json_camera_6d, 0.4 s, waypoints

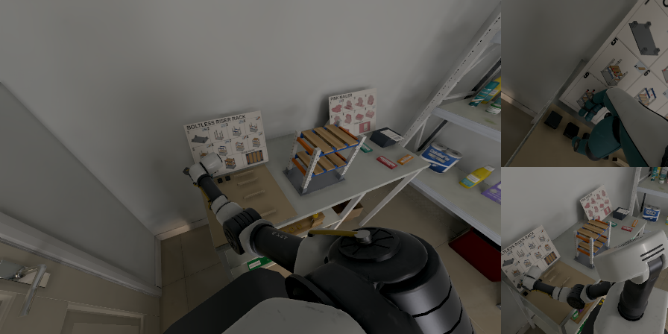R -206 55 866, 0 70 71, -38 -66 65, 35, tips 15 22 124, 23 72 125, 6 71 125, -10 40 66, -21 39 59. Base. Camera 712, 0 -70 -71
{"arm": {"position": [-0.206, 0.055, 0.866], "rotation": [-0.926, 0.269, -0.265, -0.378, -0.660, 0.649], "gripper": 0.035, "thumb": [0.015, 0.022, 0.124], "index": [0.023, 0.072, 0.125], "middle": [0.006, 0.071, 0.125], "ring": [-0.010, 0.040, 0.066], "little": [-0.021, 0.039, 0.059]}, "base": [0.000, 0.000, 0.000]}

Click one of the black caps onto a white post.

{"arm": {"position": [-0.206, 0.076, 0.887], "rotation": [-0.924, 0.277, -0.265, -0.384, -0.657, 0.649], "gripper": 0.028, "thumb": [0.015, 0.027, 0.124], "index": [0.023, 0.068, 0.125], "middle": [0.006, 0.066, 0.125], "ring": [-0.010, 0.040, 0.065], "little": [-0.021, 0.039, 0.059]}, "base": [0.000, 0.000, 0.000]}
